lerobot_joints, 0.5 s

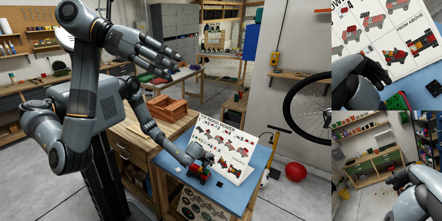R joints 78 17 -12 114 32 -114 101, 537 13 1608, 33 75 -57, 91 -41 -1, 96, tips 17 -13 122, 29 106 123, 6 107 125, -18 107 121. L joints 6 12 -11 86 -24 -97 103, 493 367 926, 3 1 -100, 4 -100 -1, 46, tips 17 -15 124, 26 -78 124, 6 -78 125, -13 -40 66. Torso joints 853. Base. Camera 832 -306 1687, -61 65 -46, 75 66 -7
{"right_j1.pos": 77.8, "right_j2.pos": 16.5, "right_j3.pos": -11.8, "right_j4.pos": 113.5, "right_j5.pos": 32.2, "right_j6.pos": -113.5, "right_j7.pos": 100.9, "right_grip.pos": 100, "right_thumb_x.pos": 16.9, "right_thumb_y.pos": -12.7, "right_thumb_z.pos": 121.9, "right_index_x.pos": 29.1, "right_index_y.pos": 106.0, "right_index_z.pos": 123.5, "right_middle_x.pos": 5.6, "right_middle_y.pos": 107.0, "right_middle_z.pos": 124.6, "right_ring_x.pos": -18.0, "right_ring_y.pos": 106.8, "right_ring_z.pos": 121.1, "left_j1.pos": 5.7, "left_j2.pos": 11.9, "left_j3.pos": -11.4, "left_j4.pos": 86.1, "left_j5.pos": -24.2, "left_j6.pos": -96.7, "left_j7.pos": 102.5, "left_grip.pos": 48, "left_thumb_x.pos": 16.8, "left_thumb_y.pos": -15.3, "left_thumb_z.pos": 123.6, "left_index_x.pos": 26.4, "left_index_y.pos": -77.8, "left_index_z.pos": 124.5, "left_middle_x.pos": 5.6, "left_middle_y.pos": -77.9, "left_middle_z.pos": 124.7, "left_ring_x.pos": -13.1, "left_ring_y.pos": -40.4, "left_ring_z.pos": 66.2, "t1.pos": 852.6, "forward.pos": 0.0, "left.pos": 0.0, "turn_left.pos": 0.0}

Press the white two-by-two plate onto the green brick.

{"right_j1.pos": 77.8, "right_j2.pos": 16.5, "right_j3.pos": -11.8, "right_j4.pos": 113.6, "right_j5.pos": 32.2, "right_j6.pos": -113.5, "right_j7.pos": 100.9, "right_grip.pos": 100, "right_thumb_x.pos": 16.8, "right_thumb_y.pos": -12.7, "right_thumb_z.pos": 121.9, "right_index_x.pos": 29.1, "right_index_y.pos": 105.9, "right_index_z.pos": 123.5, "right_middle_x.pos": 5.6, "right_middle_y.pos": 107.0, "right_middle_z.pos": 124.6, "right_ring_x.pos": -18.0, "right_ring_y.pos": 106.8, "right_ring_z.pos": 121.1, "left_j1.pos": 5.8, "left_j2.pos": 12.0, "left_j3.pos": -11.1, "left_j4.pos": 87.6, "left_j5.pos": -24.3, "left_j6.pos": -98.1, "left_j7.pos": 101.5, "left_grip.pos": 50, "left_thumb_x.pos": 16.8, "left_thumb_y.pos": -11.4, "left_thumb_z.pos": 124.1, "left_index_x.pos": 26.9, "left_index_y.pos": -82.8, "left_index_z.pos": 125.5, "left_middle_x.pos": 5.6, "left_middle_y.pos": -72.4, "left_middle_z.pos": 122.2, "left_ring_x.pos": -13.2, "left_ring_y.pos": -40.4, "left_ring_z.pos": 66.3, "t1.pos": 852.6, "forward.pos": 0.0, "left.pos": 0.0, "turn_left.pos": 0.0}
